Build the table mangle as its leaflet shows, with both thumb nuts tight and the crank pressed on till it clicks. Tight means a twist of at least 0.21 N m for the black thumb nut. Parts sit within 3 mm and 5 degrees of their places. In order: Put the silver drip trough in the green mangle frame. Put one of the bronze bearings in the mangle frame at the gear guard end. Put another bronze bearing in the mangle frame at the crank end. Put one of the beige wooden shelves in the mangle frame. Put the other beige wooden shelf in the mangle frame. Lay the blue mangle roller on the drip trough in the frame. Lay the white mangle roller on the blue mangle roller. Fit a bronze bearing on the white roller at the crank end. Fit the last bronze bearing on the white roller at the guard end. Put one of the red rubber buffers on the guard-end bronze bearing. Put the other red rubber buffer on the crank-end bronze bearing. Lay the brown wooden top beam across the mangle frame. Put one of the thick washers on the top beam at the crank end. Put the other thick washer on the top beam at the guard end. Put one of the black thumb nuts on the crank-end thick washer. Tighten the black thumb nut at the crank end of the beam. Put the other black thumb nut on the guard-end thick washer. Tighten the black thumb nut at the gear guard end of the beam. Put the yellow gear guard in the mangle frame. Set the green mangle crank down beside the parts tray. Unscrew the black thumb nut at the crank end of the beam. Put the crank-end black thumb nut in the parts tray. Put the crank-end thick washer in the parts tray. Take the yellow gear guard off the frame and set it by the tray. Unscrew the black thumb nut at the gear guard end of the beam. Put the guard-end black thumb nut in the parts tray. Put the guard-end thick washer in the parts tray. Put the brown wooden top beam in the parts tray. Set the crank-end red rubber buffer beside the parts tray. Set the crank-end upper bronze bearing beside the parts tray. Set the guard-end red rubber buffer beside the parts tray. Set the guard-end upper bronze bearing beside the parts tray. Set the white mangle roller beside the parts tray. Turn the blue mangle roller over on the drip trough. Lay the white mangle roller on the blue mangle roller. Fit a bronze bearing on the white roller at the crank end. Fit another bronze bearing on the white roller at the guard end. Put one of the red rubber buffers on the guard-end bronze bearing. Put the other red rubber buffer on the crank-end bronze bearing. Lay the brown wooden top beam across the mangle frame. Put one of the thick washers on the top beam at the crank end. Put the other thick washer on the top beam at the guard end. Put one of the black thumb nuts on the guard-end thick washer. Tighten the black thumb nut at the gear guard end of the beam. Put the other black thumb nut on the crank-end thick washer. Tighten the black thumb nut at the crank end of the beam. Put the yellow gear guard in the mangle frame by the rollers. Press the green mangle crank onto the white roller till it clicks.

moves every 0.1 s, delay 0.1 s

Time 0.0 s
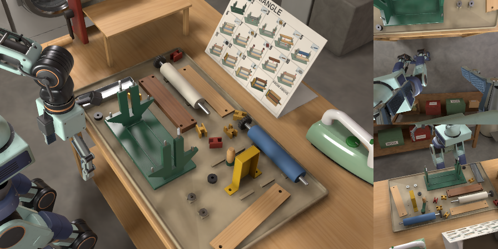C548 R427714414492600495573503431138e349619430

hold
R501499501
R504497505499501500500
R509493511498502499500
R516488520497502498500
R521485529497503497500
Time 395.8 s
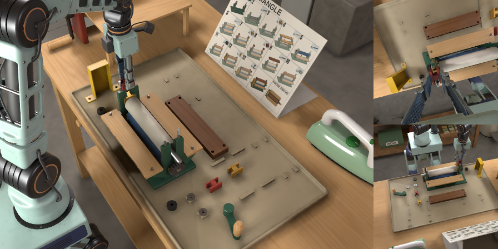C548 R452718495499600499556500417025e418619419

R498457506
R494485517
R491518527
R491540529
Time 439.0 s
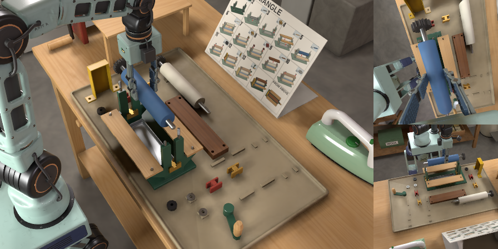C548 R467714472499600499583501556047e414617409

R500526499500499499500
R500526499
R500521500
R500519500
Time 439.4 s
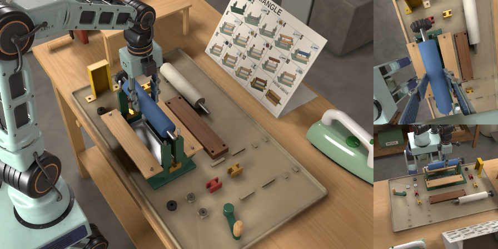C548 R468727472500600499582501557047e417617412

R500520500
R500524500
R500529500
R500531500
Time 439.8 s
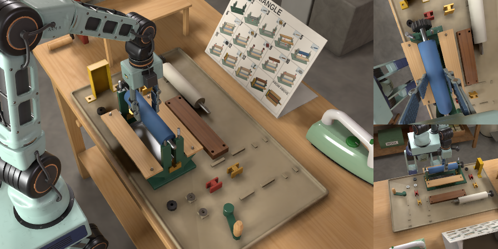C548 R467737472500600499582501557047e420618418

R500529500e507506520
R500524500e506505517
R500517500
R501510500
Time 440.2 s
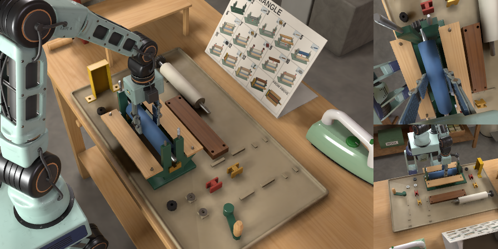C548 R467750472500600499582501557047e423621425

R500505500
R500501500
R500500500
hold
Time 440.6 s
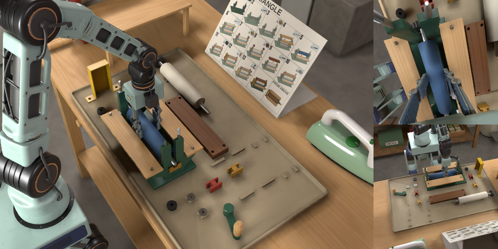C548 R467752472500600499582501557047e424621426

hold
hold
R501500500500500500515
hold
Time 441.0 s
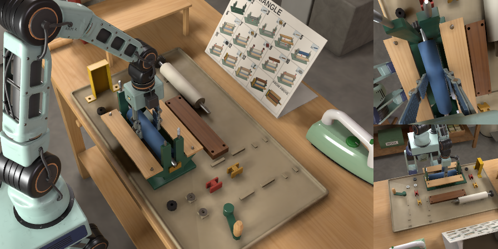C548 R467753472500600499582501557049e424621426

R501495500
R500486500499500500493
R501473504
R502465510500500500500
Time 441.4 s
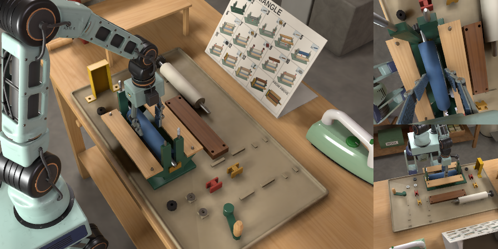C548 R468747473500600499582501557054e423620423

R507468522
R512481535
R515496545499500500515
R516507548
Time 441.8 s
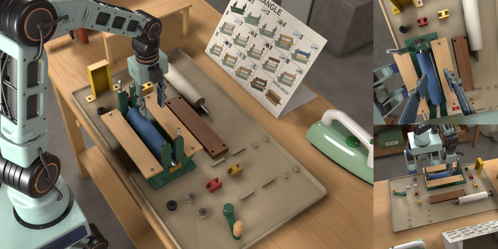C548 R473738487500600499582501557049e425622429

R516512547
R516514547501499500500
R516514547
R516514547e514528536
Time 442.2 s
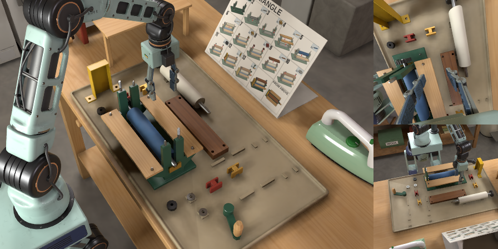C548 R479743507500600498582501557064e433632445

R516514547e513531536
R516514547
R515512544
R513511538
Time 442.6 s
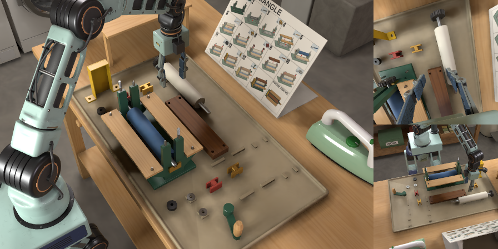C548 R486748527500600498582502557064e439647461

R511509530
R509508523
R505506515
R502505508
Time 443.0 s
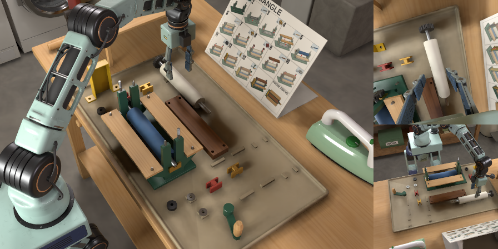C548 R490752537500600498582501557064e443658468

R501503503
R501502501
hold
hold
